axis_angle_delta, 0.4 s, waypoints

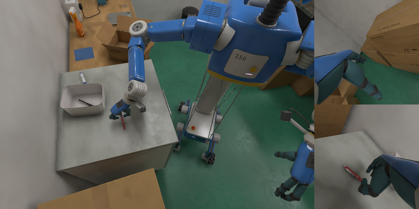R 465 -519 929, 0 0 -100, 59 -81 0, 12, tips 18 28 106, 18 66 108, 6 44 74. L 603 99 1208, 0 0 -100, -100 0 0, 96, tips 15 12 123, 21 -106 124, 4 -106 125. Base. Camera 795 -248 1731, -50 -12 -86, -30 95 4

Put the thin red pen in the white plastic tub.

right position: 0.1 0.0 -3.4; rotation: 0.71 0.04 0.70 0.1; gripper: 1.3; thumb: 0.0 0.0 0.0; index: 0.0 0.1 0.0; middle: 0.0 0.0 0.0
left position: 0.0 0.0 0.0; rotation: 0.87 0.46 0.19 0.1
base: 0.0 0.0 0.0
